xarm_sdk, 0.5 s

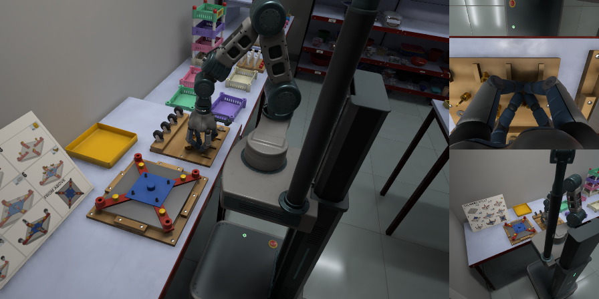R 310 -78 27, 0 0 -100, 71 70 0, 11, tips 0 -16 155, 13 0 154, 0 14 154, -15 0 154. Base. Camera 23 777 754, 17 -75 -63, -95 -29 9
arm.set_servo_cartesian([310.3, -78.2, 26.7, -180.0, -0.1, 134.8])
arm.set_gripper_position(56)
arm.move_thumb(0.0, -16.0, 155.1)
arm.move_index(12.7, 0.0, 154.5)
arm.move_middle(0.0, 13.7, 154.2)
arm.move_ring(-15.1, 0.0, 154.2)
base.move(0.0, 0.0, 0.0)

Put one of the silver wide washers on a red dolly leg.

arm.set_servo_cartesian([310.4, -78.3, 17.2, -180.0, -0.1, 134.8])
arm.set_gripper_position(115)
arm.move_thumb(0.0, -20.1, 157.6)
arm.move_index(20.2, 0.0, 157.3)
arm.move_middle(0.0, 20.6, 157.1)
arm.move_ring(-20.9, 0.0, 157.1)
